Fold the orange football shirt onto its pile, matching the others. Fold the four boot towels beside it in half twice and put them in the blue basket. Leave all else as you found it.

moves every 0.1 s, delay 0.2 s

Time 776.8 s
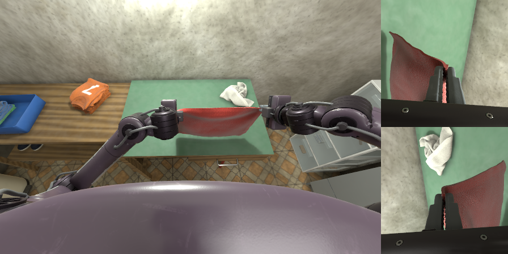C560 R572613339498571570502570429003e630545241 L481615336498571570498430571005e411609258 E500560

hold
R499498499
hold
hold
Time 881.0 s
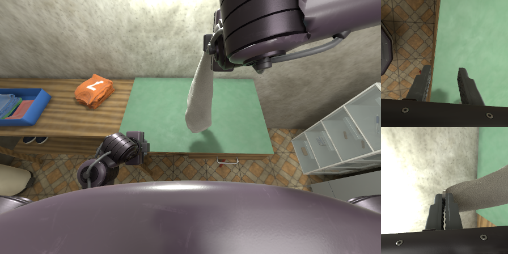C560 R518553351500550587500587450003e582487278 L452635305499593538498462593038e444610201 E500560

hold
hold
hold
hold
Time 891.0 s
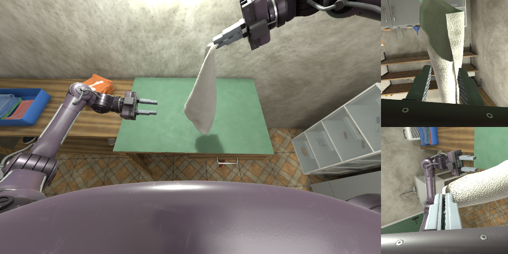C560 R516553349413550500550587499003e615517274 L463619344598517503500482598038e395591268 E500560

hold
hold
R500500499
hold
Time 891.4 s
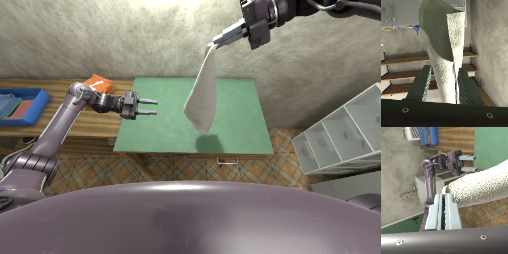C560 R516553349413550500550587499003e614517274 L463619344598518503500482598038e395591268 E500560

hold
R500499498
hold
hold
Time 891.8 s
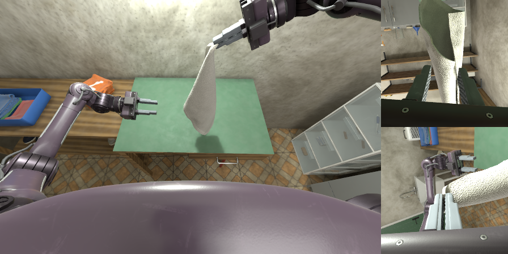C560 R516553349413550500550587499003e614517274 L463619344598518503500482598038e395591268 E500560

hold
hold
hold
hold
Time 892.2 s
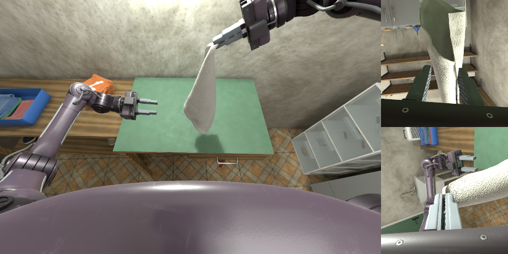C560 R516553349413550500550587499003e614517274 L463619344598518503500482598038e395591268 E500560

hold
hold
hold
hold
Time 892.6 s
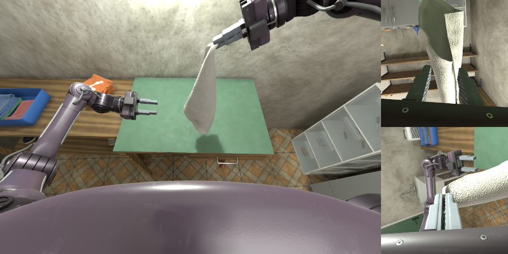C560 R516553349413550500550587499003e614517274 L463619344598518503500482598038e395591268 E500560

hold
hold
hold
hold
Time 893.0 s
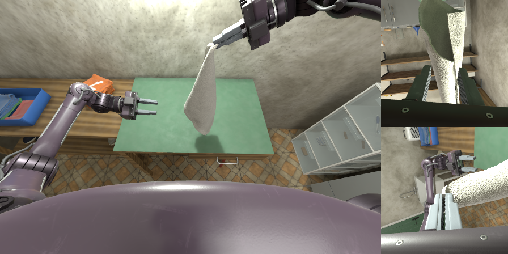C560 R516553349413550500550587499003e614517274 L463619344598518503500482598038e395591268 E500560

hold
hold
hold
hold
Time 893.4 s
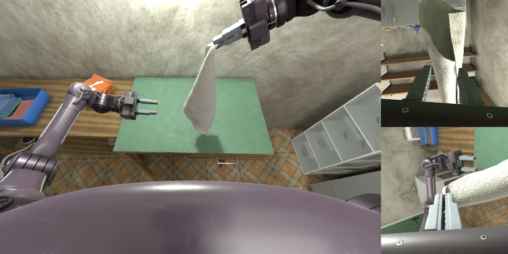C560 R516553349413550500550587499003e614517274 L463619344598518503500482598038e395591268 E500560

hold
hold
hold
hold
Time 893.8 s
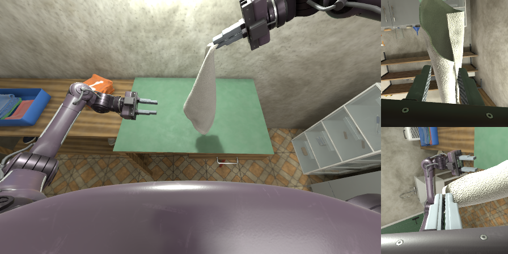C560 R516553349413550500550587499003e614517274 L463619344598518503500482598038e395591268 E500560

hold
hold
hold
R500498499 L501502498499500499510e499497502
R500496499 L502504497499499498500e498498500
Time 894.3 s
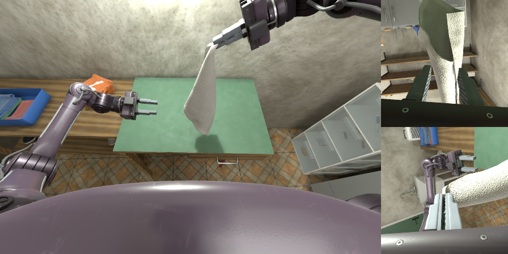C560 R516553349413550500550587499003e614517274 L463619344598518503500482598038e395591268 E500560

R500495498 L502506497499498498500e499500498
R500495498 L503507497498497498500e500502497
R500495498501499501500 L503508497498497498500e500503496
R500494498 L503508497498497498500e501503497
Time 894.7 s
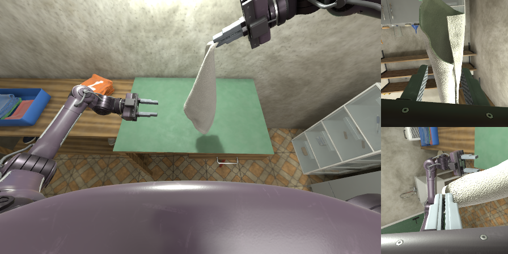C560 R515551349413550500550587499003e614516274 L464622343599515505497485599048e393591266 E500560

R501494499500500501500 L503509498498497497500e501503496
R501493499 L504509498498496497500e502504496
R500493498 L504510497497496498500e503506495
R500493498501500501500 L504510496497496497500
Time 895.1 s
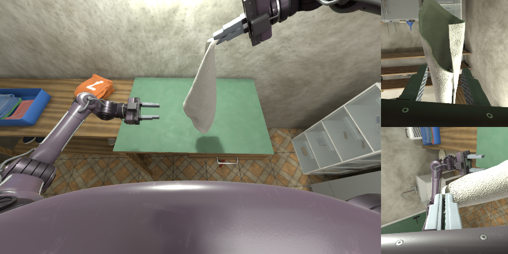C560 R515549349413549500549587500003e614516274 L465626343599511510491488599048e393593263 E500560

R500493498 L504511497498496497500
R500493499 L503510498498496497500
R500493499 L503510498498497497500
R500493498500500501500 L504510497497497497500
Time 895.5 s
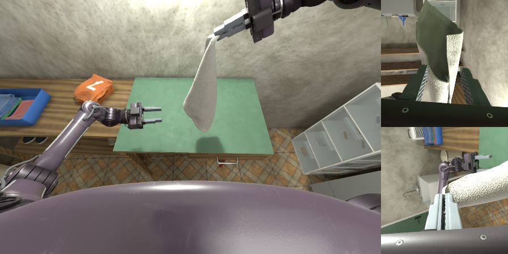C560 R515546349412548501548588500003e614516274 L467631342599507515485493599048e395596260 E500560

R500493498 L503510497497497498500
R500494498 L503509497498497498500
R500494499 L503507497499497498500
R500495499 L503507498499497498500
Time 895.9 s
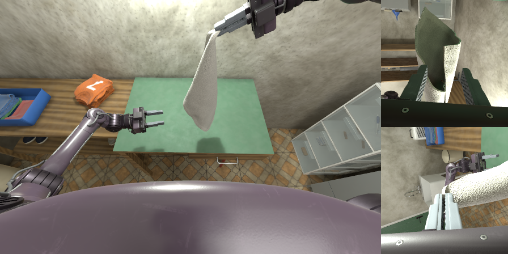C560 R515544348412548500548588500003e614516273 L468635342598505519481497598048e397599258 E500560

R500496498501499501500 L502506499498497498500
R500496498 L502505498
L501502498
L500500499500499500500
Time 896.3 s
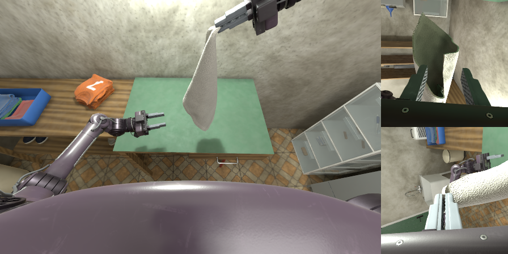C560 R515542349412547500547588500003e614516274 L469639341597502523477500597048e399601257 E500560

L500499499
hold
hold
hold
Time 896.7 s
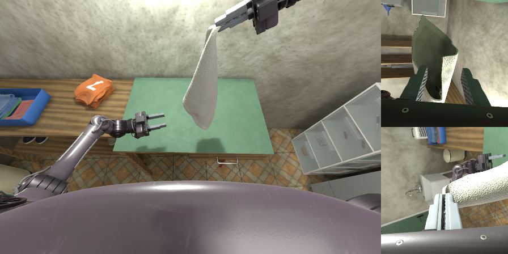C560 R515542349412547500547588500003e614515274 L469639341597502524476500597048e399601256 E500560

hold
hold
hold
hold
hold
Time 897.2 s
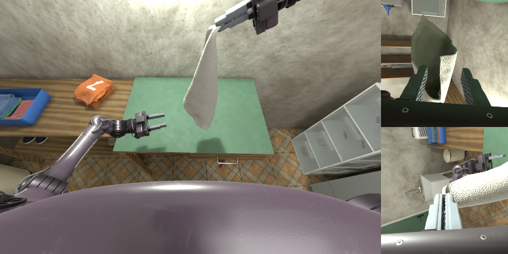C560 R515542349412547500547588500003e614515274 L469639341597502524476500597048e399601256 E500560

hold
hold
hold
hold
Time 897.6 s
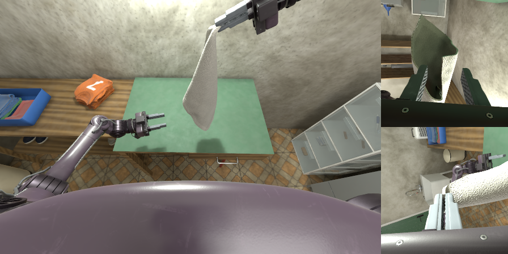C560 R515542348412547500547588500003e614515274 L469639341597502524476500597048e399601256 E500560

hold
R500499498500502500500 L501498499
R500499497500504500500
R500499497500505500500e503499495 L502498499500500499500
R500499497500505500500e503499495 L502497499500499499500
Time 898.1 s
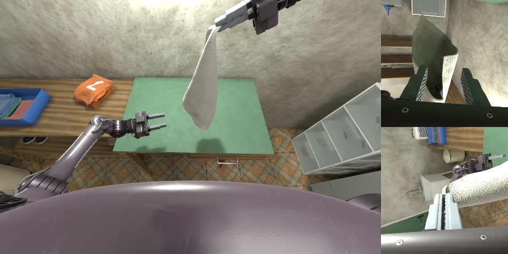C560 R515542348412547503547588499003e615516272 L469639341597502524476500597048e399601256 E500560

R500499496501506500500e504501494 L502497499
R500499496501507500500e504502494 L502498499
R500499497500507500500 L503497500501499500500
R501499497500507501500 L503497500
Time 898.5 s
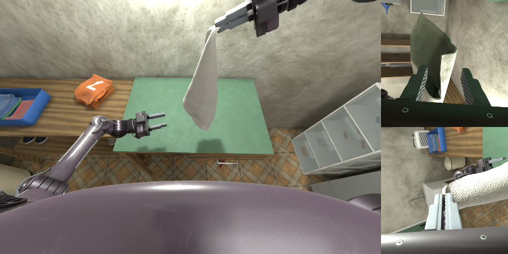C560 R515542347412547510547588495003e617516269 L470638341597501525475500597048e399602255 E500560

R500499496500507500500 L503498500500499500500
R500499496500508500500 L503497500500499499500
R500500496500509500500 L502497500500499499500
R500500496500509500500 L502497500
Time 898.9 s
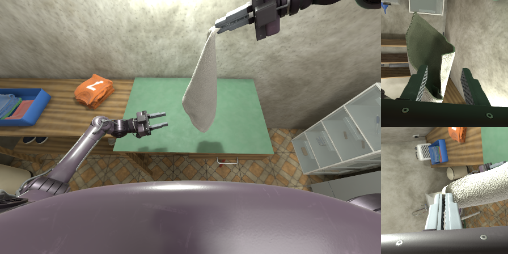C560 R515542346414547521546588489003e619518266 L471637342597500526474500597048e400603254 E500560

R500499496500508500500 L503497500500499500500
R500499496500509500500 L504497500500498500500
R500499497500509501500 L503497500
R500499496500509500500 L503496499501499499500
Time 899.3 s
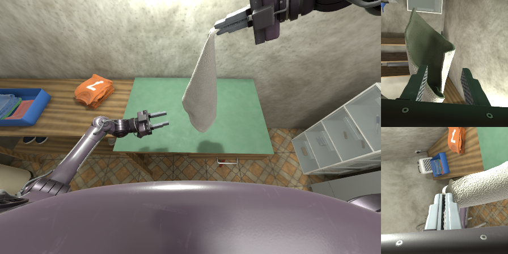C560 R515542346417547531544588484003e622519262 L472637343596500528472500596048e401604253 E500560

R501499496499510500500 L503497500
R500499496499510500500 L503497500500499500500
R500499496500509500500 L503497500500498500500
R500499496500509500500 L503497500
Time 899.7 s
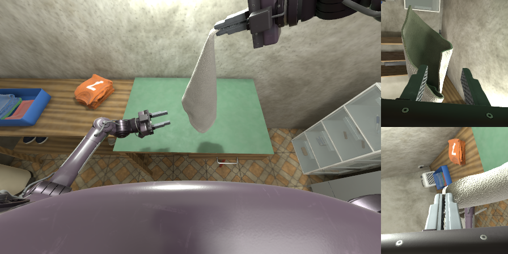C560 R515542345422547542541588477003e623520260 L474636343596499529471500596048e402605252 E500560

R500499496500510500500e499495497 L503497500500499499500
R500500496500510500500e498494498 L503496500500499499500
R499499496500509500500e499494499 L503497500
R500499496500509500500 L503497500501498500500
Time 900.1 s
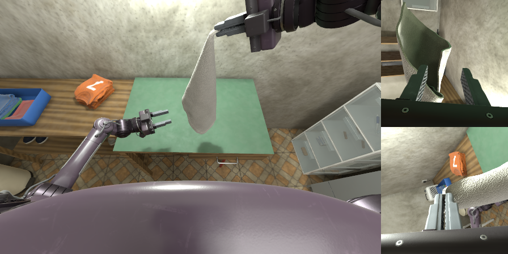C560 R515541343430547554537588471003e623518259 L475634344595499531469501595048e403606251 E500560

R500500496500509500500 L503497500
R500500496500509500500 L503497500500499499500
R500499496500509500500 L502497500500499499500
R500499496500508500500 L502498500
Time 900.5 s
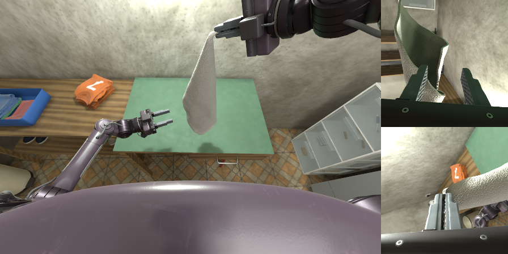C560 R515542342437547562533588467003e622516259 L477633344594498533467500594048e404607250 E500560

R499499496500508500500 L503497500500499500500
R500499497500508501500 L503497500
R500499497500507501500 L502498500500499500500
R500499496500506500500 L502498500
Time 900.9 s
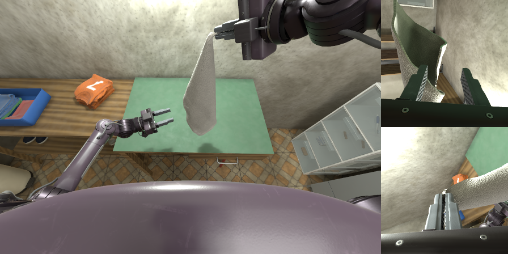C560 R515542341447547571528588463003e620512259 L478632345594498534466500594048e404607249 E500560

R500499497500506500500 L502498499501499499500
R500500497500506500500 L502497499
R500499497500505500500 L502497499500499500500
R500499497500504500500 L501498500
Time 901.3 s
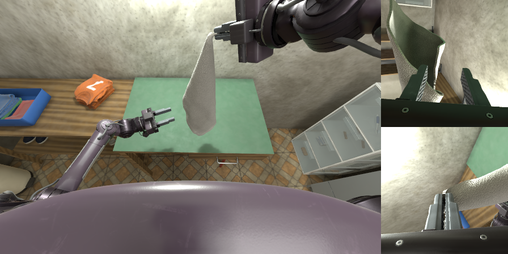C560 R515542341453547575524588460003e617508261 L479632345593497536464500593048e405608248 E500560

R500499498500503500500
Re497495500
hold
hold
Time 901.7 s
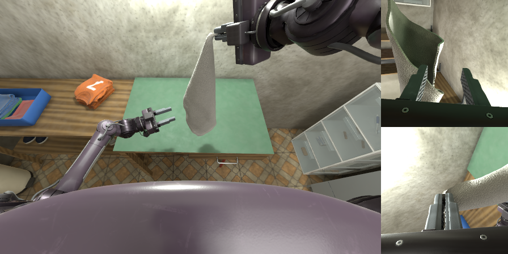C560 R515542340457547577523588459003e615506261 L479631345593497536464500593048e405608248 E500560

hold
hold
R500499498
hold
hold
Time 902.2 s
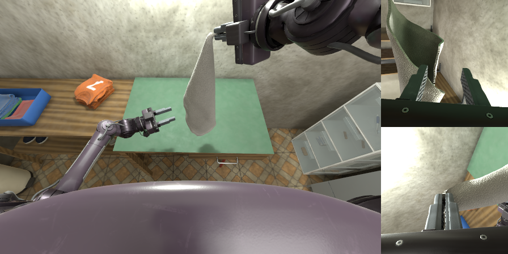C560 R515541340457547577523588459003e615505261 L479631345593497536464500593048e405608248 E500560

hold
hold
hold
hold
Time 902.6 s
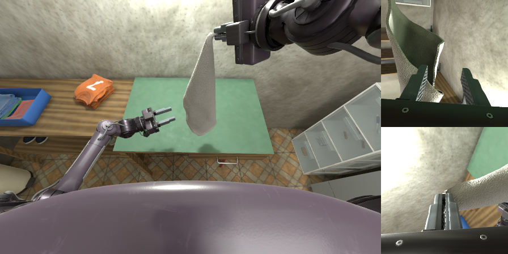C560 R515541340457547577523588459003e615505261 L479631345593497536464500593048e405608248 E500560

hold
L504499499
L508498500500499500500
L511497500
L512497500500499500500
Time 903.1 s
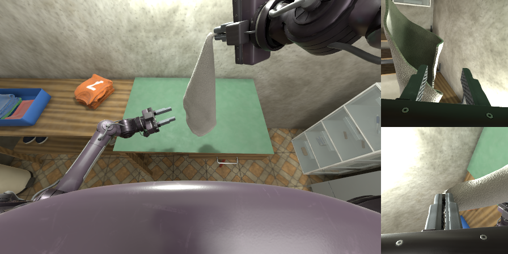C560 R515541340457547577523588459003e615505261 L480631345593497536464500593048e406609248 E500560

L513497501500499500500
L514497501501498500500
L515497501501498500500
L515497501500498500500
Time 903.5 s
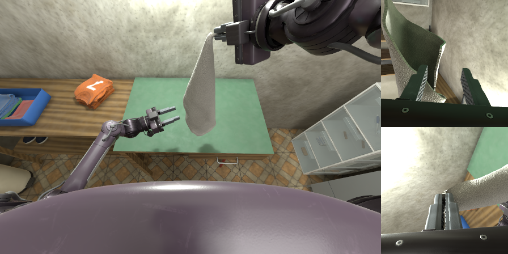C560 R515541340457547577523588459003e615505261 L486630346592497539461500592048e409610247 E500560

L515497502
L515497501500499500500
L515497501500498500500
L514497501
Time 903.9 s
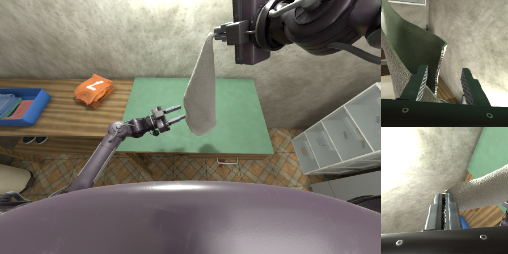C560 R515541340457547577523588459003e615505261 L493629347591497541459500591048e413612247 E500560

L513497500500499500500
L512497501500499500500
L510498500500499500500
L508498500500499500500
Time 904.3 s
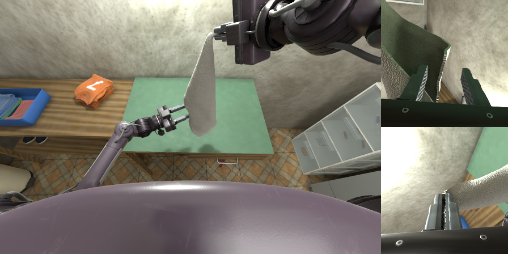C560 R515541340457547577523588459003e615505261 L498628348591497542458500591048e416614247 E500560

hold
L501499499
hold
hold
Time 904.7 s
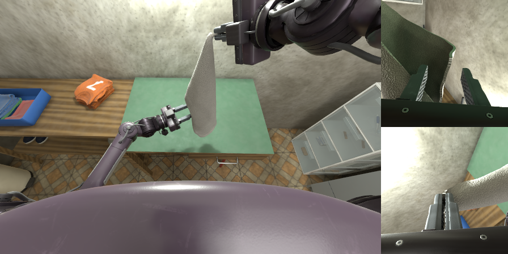C560 R515541340457547577523588459003e615505261 L501628348590497543457500590048e418614247 E500560

hold
hold
hold
hold
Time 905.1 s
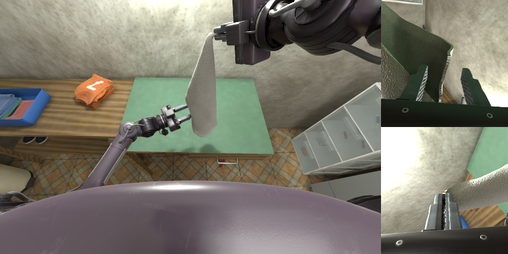C560 R515541340457547577523588459003e615505261 L501628348590497543457500590048e418614247 E500560

hold
hold
hold
hold
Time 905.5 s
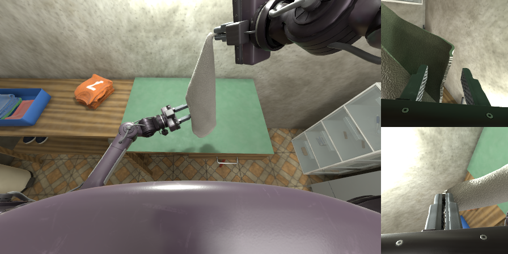C560 R515541340457547577523588459003e615505261 L501628348590497543457500590048e418614247 E500560

hold
hold
hold
hold
hold
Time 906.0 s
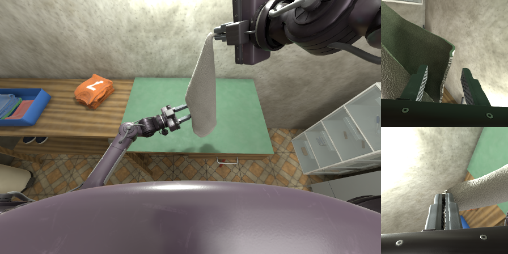C560 R515541340457547577523588459003e615505261 L501628348590497543457500590048e418614247 E500560

hold
hold
L502500501500498500500
L504502503500497501500
L505502502500497501500
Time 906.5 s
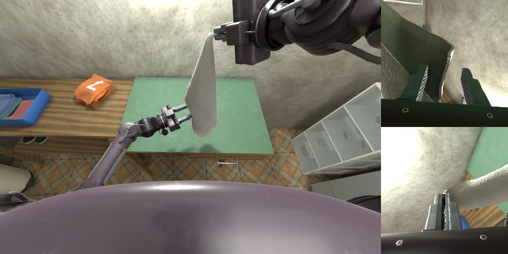C560 R515541340457547577523588459003e615505261 L502628349590497544456500590048e418614246 E500560

L505502502500497501500
L505502503500497501500
L504502503499497501500
L504502503499497501500
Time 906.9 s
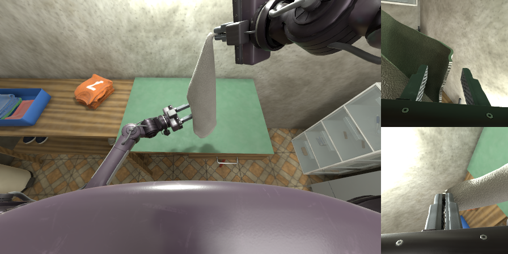C560 R515541340457547577523588459003e615505261 L504629350588498548452500588048e421615246 E500560

L504501503500497501500
L503500501500498500500
hold
hold
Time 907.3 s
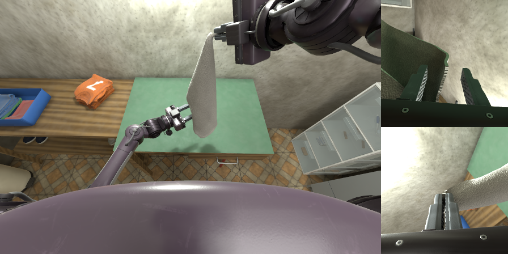C560 R515541340457547577523588459003e615505261 L506630352586500552448500586048e423616245 E500560

L499499499500500500484
hold
hold
hold
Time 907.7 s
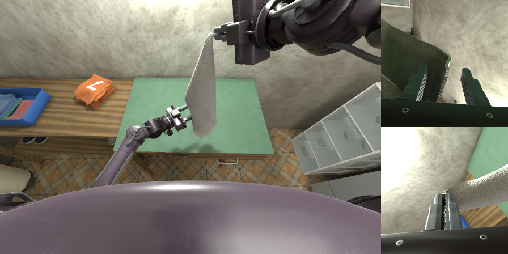C560 R515541340457547577523588459003e615505261 L506630352585500552448500585048e423616245 E500560

hold
hold
L499500499500500500484
hold
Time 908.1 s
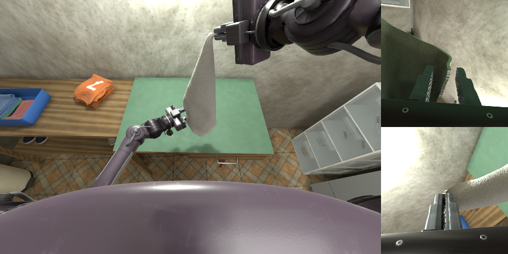C560 R515541340457547577523588459003e615505261 L506630352585500552448500585032e423616245 E500560

L500499499
hold
L500499499500500500484
hold
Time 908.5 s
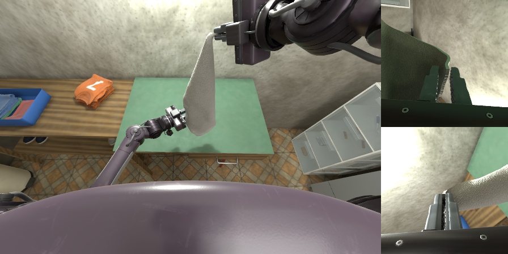C560 R515541340457547577523588459003e615505261 L506630352585500552448500585016e423616245 E500560

hold
hold
hold
hold
